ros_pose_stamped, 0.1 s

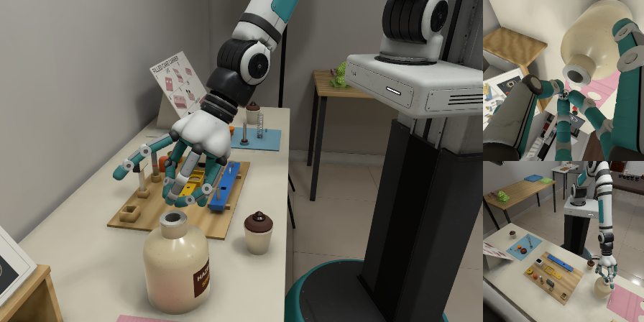R 651 292 208, 52 26 -81, -43 90 1, 12, tips 0 -13 146, 90 -29 145, 8 12 145, -8 11 146, -88 -29 145. Base. Camera 643 821 519, -18 -88 -43, -98 20 1
pose: {position: {x: 0.6510, y: 0.2923, z: 0.2085}, orientation: {x: -0.211, y: 0.928, z: 0.071, w: 0.298}}
gripper: {position: 0.0116}
thumb: {thumb_x: 0.0000, thumb_y: -0.0130, thumb_z: 0.1458}
index: {index_x: 0.0895, index_y: -0.0294, index_z: 0.1446}
middle: {middle_x: 0.0085, middle_y: 0.0116, middle_z: 0.1455}
ring: {ring_x: -0.0082, ring_y: 0.0114, ring_z: 0.1460}
little: {little_x: -0.0885, little_y: -0.0287, little_z: 0.1452}
base: {forward: 0.0000, left: 0.0000, turn_left: 0.000}

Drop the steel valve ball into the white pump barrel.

pose: {position: {x: 0.6522, y: 0.2992, z: 0.1907}, orientation: {x: -0.220, y: 0.925, z: 0.070, w: 0.303}}
gripper: {position: 0.0000}
thumb: {thumb_x: 0.0000, thumb_y: -0.0040, thumb_z: 0.1408}
index: {index_x: 0.0896, index_y: -0.0295, index_z: 0.1446}
middle: {middle_x: 0.0045, middle_y: 0.0060, middle_z: 0.1418}
ring: {ring_x: -0.0041, ring_y: 0.0054, ring_z: 0.1422}
little: {little_x: -0.0886, little_y: -0.0287, little_z: 0.1452}
base: {forward: 0.0001, left: 0.0000, turn_left: 0.000}
